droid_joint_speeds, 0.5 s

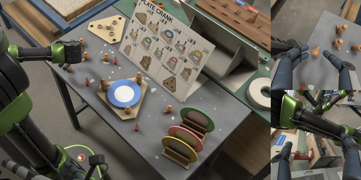R joints 57 9 128 20 115 -14, 121 -346 1420, -52 79 -32, 55 2 -83, 126, tips 0 -75 146, 12 74 147, -12 74 147. L joints -7 -28 105 -50 -75 -128, 238 328 921, -35 36 -87, 72 69 0, 38, tips 0 28 145, 12 -27 147, -12 -27 146. Torso joints 835. Base. Camera 228 -602 2019, 19 51 -84, 94 -35 0

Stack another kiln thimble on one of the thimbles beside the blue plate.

[0.00, 0.00, 0.00, 0.00, 0.00, 0.00, 0.00, 0.000, 0.000, 0.000, 0.000, 0.000, 0.000, 0.000, 0.000, 0.000, 0.00, 0.08, -0.27, -0.05, 0.11, 0.15, 0.70, 0.000, 0.000, 0.000, 0.000, 0.000, 0.000, 0.000, 0.000, 0.000, 0.000, 0.000, 0.000, 0.000]
